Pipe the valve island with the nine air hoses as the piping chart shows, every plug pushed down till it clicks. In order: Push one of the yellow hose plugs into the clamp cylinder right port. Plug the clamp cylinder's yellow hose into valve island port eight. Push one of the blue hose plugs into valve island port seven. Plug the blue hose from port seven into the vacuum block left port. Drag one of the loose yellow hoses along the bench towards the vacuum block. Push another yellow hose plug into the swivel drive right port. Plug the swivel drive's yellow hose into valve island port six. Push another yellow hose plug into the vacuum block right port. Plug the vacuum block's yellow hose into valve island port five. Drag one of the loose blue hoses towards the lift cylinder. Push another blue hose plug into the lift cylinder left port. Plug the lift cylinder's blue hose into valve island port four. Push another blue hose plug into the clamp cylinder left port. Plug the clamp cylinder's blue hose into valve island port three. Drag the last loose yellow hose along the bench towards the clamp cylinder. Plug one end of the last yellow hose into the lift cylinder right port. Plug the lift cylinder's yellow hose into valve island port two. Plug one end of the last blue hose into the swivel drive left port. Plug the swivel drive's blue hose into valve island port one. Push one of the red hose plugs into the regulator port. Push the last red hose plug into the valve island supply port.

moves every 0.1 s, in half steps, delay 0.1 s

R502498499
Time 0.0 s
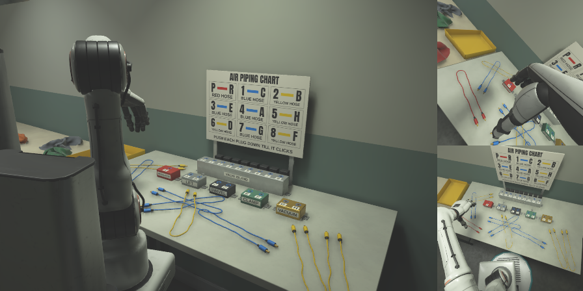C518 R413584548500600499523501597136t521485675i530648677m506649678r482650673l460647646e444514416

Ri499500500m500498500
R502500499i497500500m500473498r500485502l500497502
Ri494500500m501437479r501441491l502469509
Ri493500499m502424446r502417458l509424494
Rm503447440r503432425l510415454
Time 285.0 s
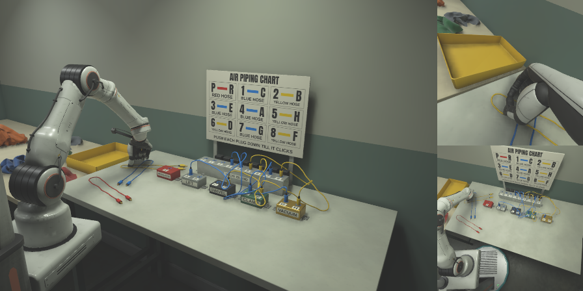C518 R393653637475597500497500600000t525557654i527574657m510562592r486558582l469558574e388532524

R500498497m500502498r500502499
R500492497r500502499
R500478497
R500462497502498499500t501509495i502491494
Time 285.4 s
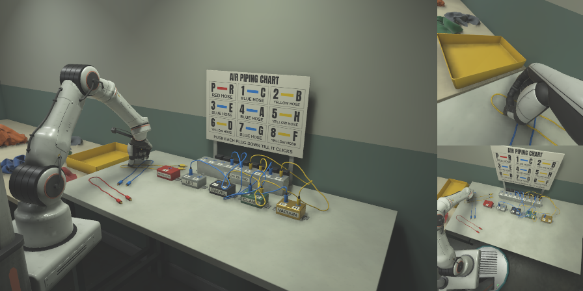C518 R393652637475597499497500600000t525557655i527574657m510564589r486560580l469559572e388532524

R503446497500496497500t500506497i501494496
R505434496501494494500t500505498i501495497
R506422498499492493500i501494497
R507412496499492493500
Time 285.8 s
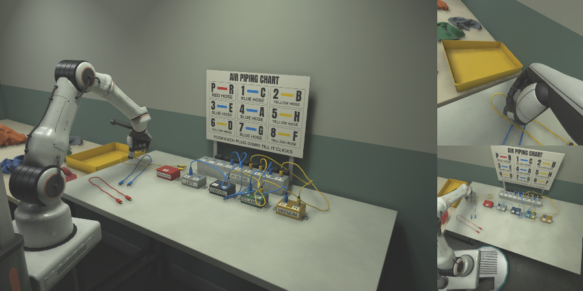C518 R393640637477597500494499600000t525557655i526574657m510564589r486561579l469559572e387528520

R510408497500490490500t500506497i501493496
R512408493500488490500t501507496i502492495
R513408494500488490500t501508496i502491495
R513408494501488489500t501509495i502490494
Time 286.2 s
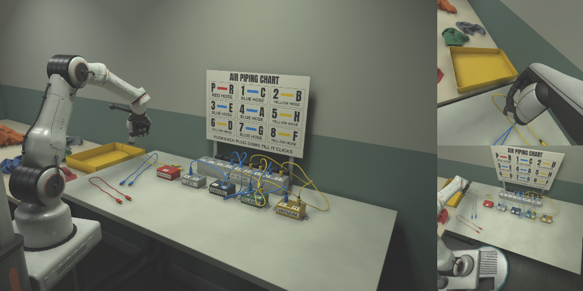C518 R397618636485599498485499599000t525557655i527574657m510564589r486561579l469559572e384524512

R513408494501488489500t501510495
R515410493502488490500t501511494i502489493
R516410492502486490500
R516410492501486489500
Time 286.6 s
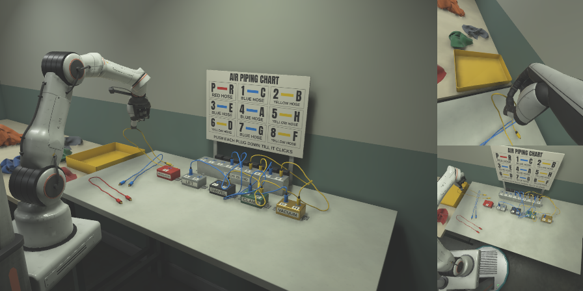C518 R400601635493600500478499597000t525557655i527574657m510564589r486561579l469559572e383522508

R516410492501486489500
R515412493503486487500
R514412491503486487500
R514414491504484489500
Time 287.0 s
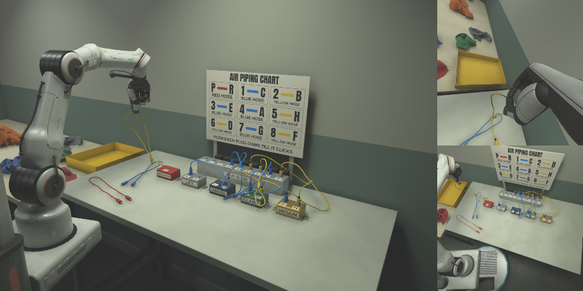C518 R404582634502600501467499595000t525557655i527574657m510564589r486561579l469559572e383521506

R514416491504484489500
R514418491505486488500
R511420494505486488500
R509428492504486489500
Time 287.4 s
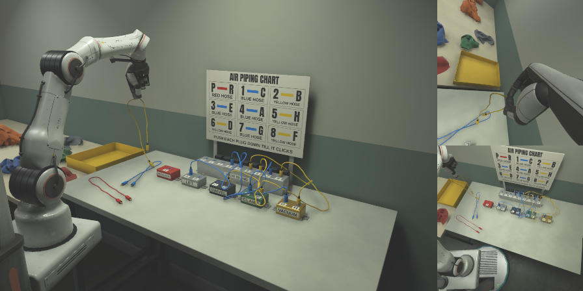C518 R407562633512599507456499590000t525557655i527574657m510564589r486561579l469559572e384521507

R506442495504488492500t501510495i502490494
R503452495505490493500i502489493
R502466496503492495500
R502476496t501508496i502492495
